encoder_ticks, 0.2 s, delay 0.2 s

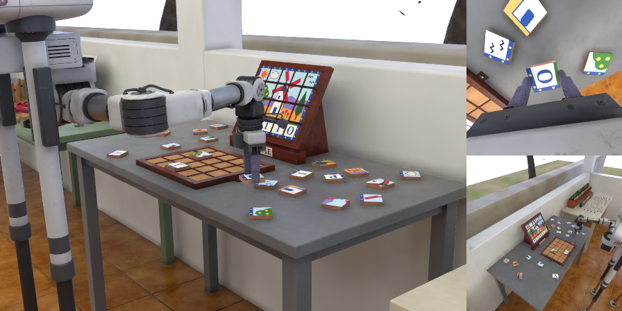R joints 93 92 -89 114 -88 90 42, 606 -269 70, 1 -1 -100, -36 -93 1, 55. Torso joints 594. Base. Camera -317 -1448 512, 57 78 -25, 80 -60 -3
3107,3097,1040,3343,1046,3075,2525,55,594,0,0,2048

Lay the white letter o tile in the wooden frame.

3078,3101,1042,3431,1048,3073,2440,50,594,0,0,2048
